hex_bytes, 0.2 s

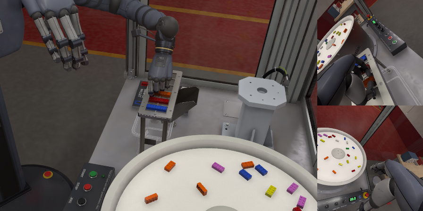R -153 341 587, 0 100 0, 68 0 -73, 96, tips 15 -12 123, 21 106 124, 4 106 125, -13 107 122, -28 104 102. L 27 747 1004, 0 100 0, 18 0 98, 4, tips 16 -33 108, 19 -59 109, 6 -45 62, -10 -43 55, -22 -42 50. Base. Camera 1721, 4 62 78, 100 -6 0

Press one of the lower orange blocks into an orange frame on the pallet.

8008008008008008000008008008008008008008008008008008008008008008007FF8027F27DF7FC805FFF800800800800800800800800800800800800800800800800800800
